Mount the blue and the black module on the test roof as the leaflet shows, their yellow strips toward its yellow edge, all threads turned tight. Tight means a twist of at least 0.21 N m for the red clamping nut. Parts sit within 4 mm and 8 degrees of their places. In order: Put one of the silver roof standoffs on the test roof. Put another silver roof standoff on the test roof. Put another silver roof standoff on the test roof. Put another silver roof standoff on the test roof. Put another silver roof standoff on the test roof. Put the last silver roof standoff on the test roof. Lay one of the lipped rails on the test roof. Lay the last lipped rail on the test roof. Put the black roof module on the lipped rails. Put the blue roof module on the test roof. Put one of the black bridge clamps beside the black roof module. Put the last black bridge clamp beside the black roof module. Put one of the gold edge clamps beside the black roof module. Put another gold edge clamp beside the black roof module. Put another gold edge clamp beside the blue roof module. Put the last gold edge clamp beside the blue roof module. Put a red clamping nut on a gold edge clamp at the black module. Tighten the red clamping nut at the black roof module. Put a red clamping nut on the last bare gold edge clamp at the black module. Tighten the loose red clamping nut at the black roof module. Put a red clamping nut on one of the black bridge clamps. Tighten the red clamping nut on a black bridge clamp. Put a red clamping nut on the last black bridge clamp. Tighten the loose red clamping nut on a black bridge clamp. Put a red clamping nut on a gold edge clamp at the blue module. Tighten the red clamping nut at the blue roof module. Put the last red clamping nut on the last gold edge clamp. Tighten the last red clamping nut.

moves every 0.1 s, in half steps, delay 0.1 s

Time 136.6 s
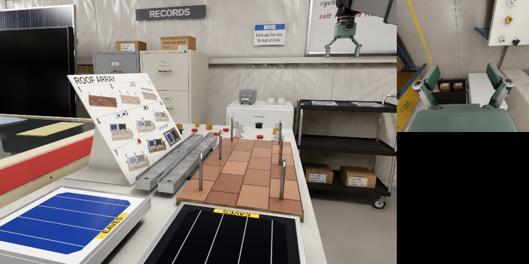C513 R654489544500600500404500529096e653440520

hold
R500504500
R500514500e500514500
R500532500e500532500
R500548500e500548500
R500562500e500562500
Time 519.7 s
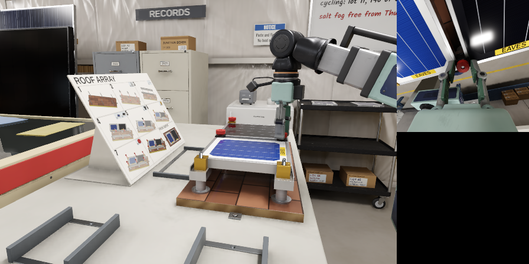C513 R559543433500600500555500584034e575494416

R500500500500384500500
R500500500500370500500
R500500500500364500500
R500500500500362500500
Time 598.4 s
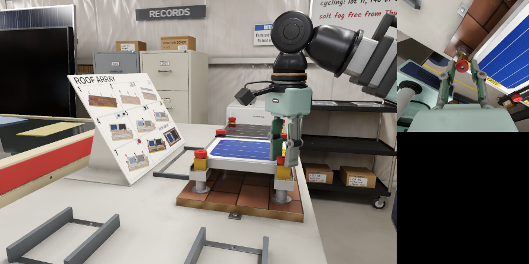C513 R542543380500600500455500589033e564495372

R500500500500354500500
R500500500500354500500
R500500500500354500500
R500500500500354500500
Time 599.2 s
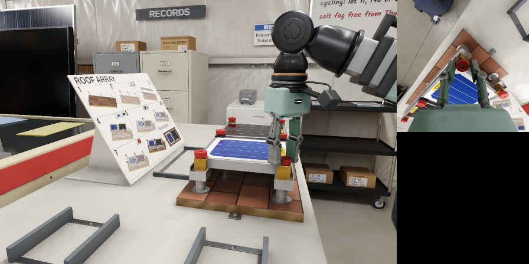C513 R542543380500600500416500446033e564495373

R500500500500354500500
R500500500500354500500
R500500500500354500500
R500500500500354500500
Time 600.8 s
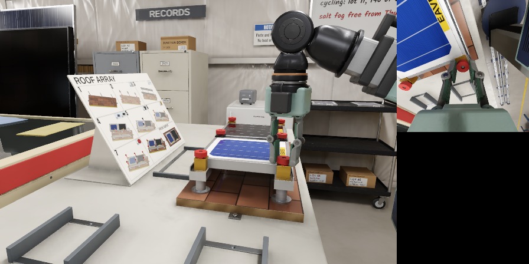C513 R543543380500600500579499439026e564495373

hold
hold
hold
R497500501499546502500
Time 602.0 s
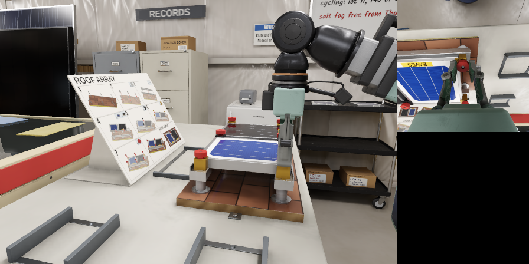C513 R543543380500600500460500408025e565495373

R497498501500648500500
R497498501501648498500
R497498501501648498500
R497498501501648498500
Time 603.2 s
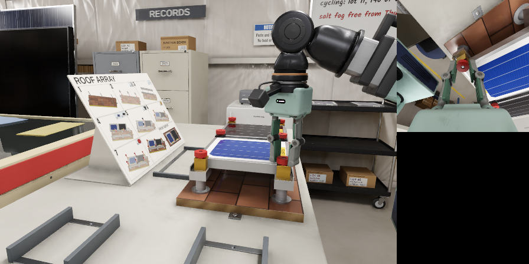C513 R543543380500600500433500575026e564495372

hold
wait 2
R497500501500532500500
R497500501500558500500
R497500501500556500500
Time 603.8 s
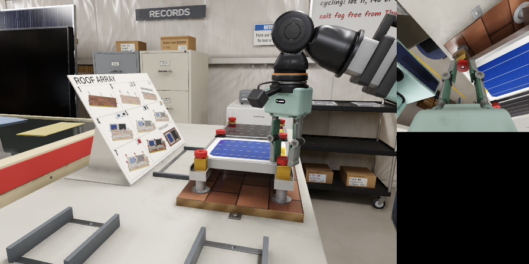C513 R543543380501600500437500577026e564495372

hold
hold
R499500502501508503500
hold
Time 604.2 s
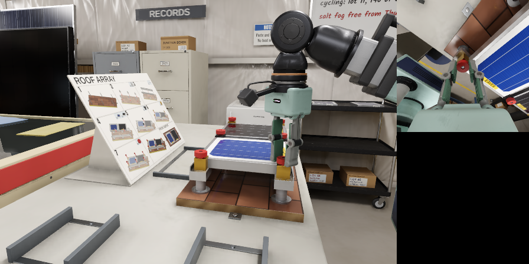C513 R543543380501600500455501590025e564495372

hold
hold
R499500502500504500518
hold
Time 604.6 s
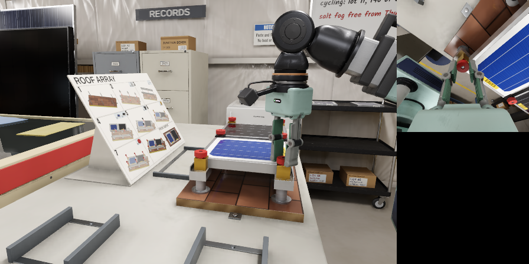C513 R543543380500600500456500590025e565495372

hold
hold
hold
hold
R500492500500500500516
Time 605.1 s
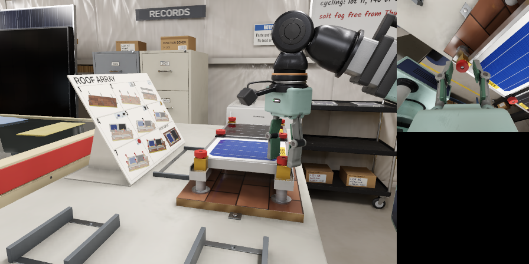C513 R542543380500600500458500591043e564495373

R500478500
R500466500
R500462500
R500470500
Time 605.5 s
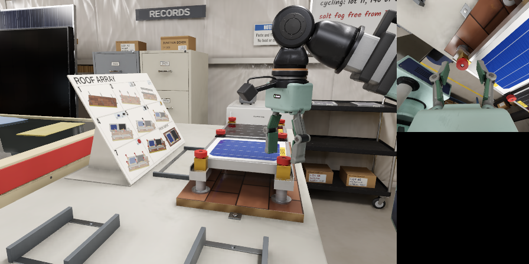C513 R542540380500600500458500591059e564493373

R500482500
hold
hold
hold
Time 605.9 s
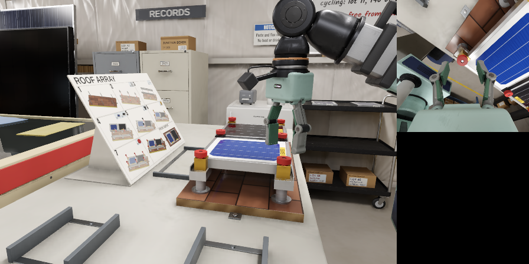C513 R542536380500600500458500591059e564489373

hold
R500492500e500492500
R500478500e498478499
R500460500e499460497
R500444500e498446499
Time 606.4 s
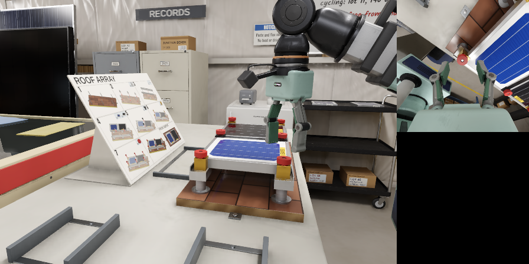C513 R542535380500600500458500591059e564488373

R500436500e498438499
R500434500e498436499
R500438500e498438499
R500438500e498440499
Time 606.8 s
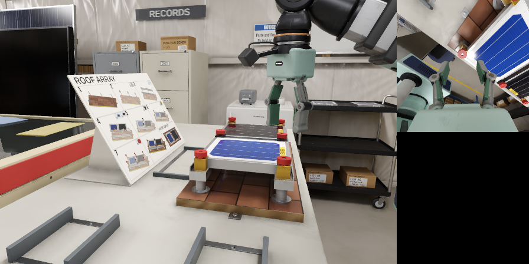C513 R542525380500600500458500591059e564478373

R500446500e500446500
R500450500e500450500
R500454500e500454500
R500456500e500456500
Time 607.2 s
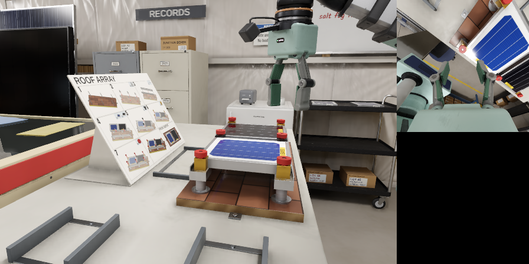C513 R542515380500600500458500591059e564469373

R500464500e500462500
R500476500e500474500
hold
hold
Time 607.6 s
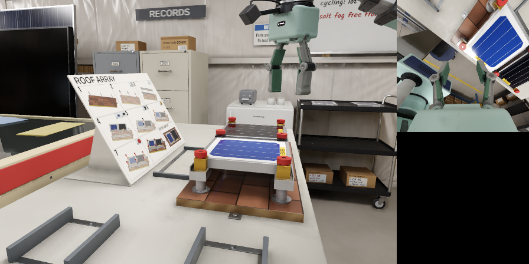C513 R542509380500600500458500591059e564462373

hold
hold
hold
hold
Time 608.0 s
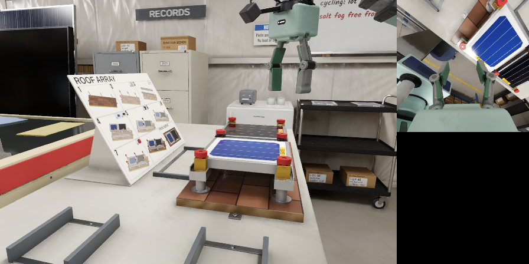C513 R542509380500600500458500591059e564462373

hold
hold
hold
hold
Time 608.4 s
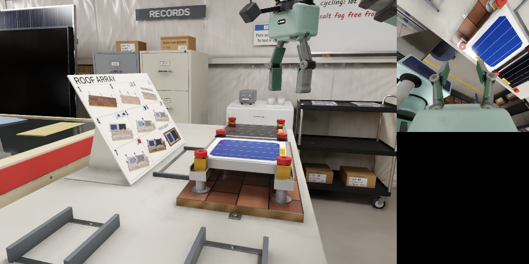C513 R542508380500600500458500591059e564462373

hold
hold
hold
hold
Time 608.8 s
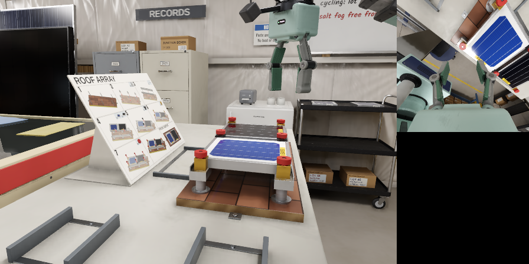C513 R542508380500600500458500591059e564462373

done
